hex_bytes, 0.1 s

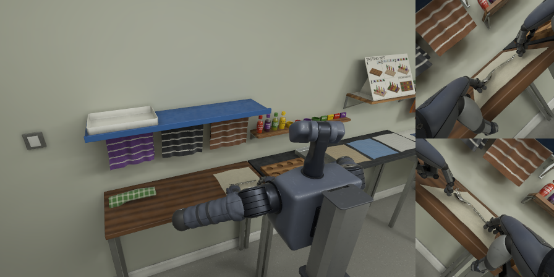R 326 963 1214, -24 91 35, -51 -42 75, 80, tips 15 -1 125, 21 94 126, 4 94 125, -13 95 122, -27 94 107. L 149 964 1146, -4 91 41, 11 42 -90, 80, tips 15 0 124, 24 -94 125, 7 -95 126, -10 -41 66, -22 -39 60. Base. Camera 1816, 0 45 89, 100 1 0

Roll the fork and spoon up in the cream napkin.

8008008008008008002B78008008008008008008008008008008008008008008008057FB80D8008008002A1800800800800800800800800800800800800800800800800800800
